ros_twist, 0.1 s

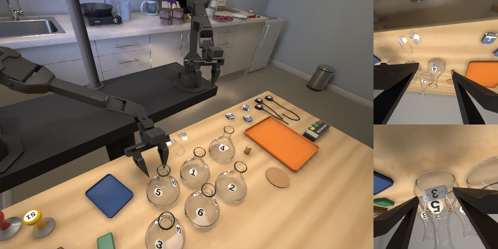R 464 -55 64, 66 -11 -74, 10 99 -6, 57. L 326 297 213, 42 -21 -89, 42 91 -1, 56. Camera 761 -245 591, -52 54 -67, 66 75 9

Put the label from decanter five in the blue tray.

right_twist: {linear: {x: 0.033, y: -0.005, z: -0.041}, angular: {x: -0.03, y: -0.01, z: -0.03}}
right_gripper: {position: 0.051}
left_twist: {linear: {x: 0.000, y: 0.000, z: 0.000}, angular: {x: 0.00, y: 0.00, z: 0.00}}
left_gripper: {position: 0.056}
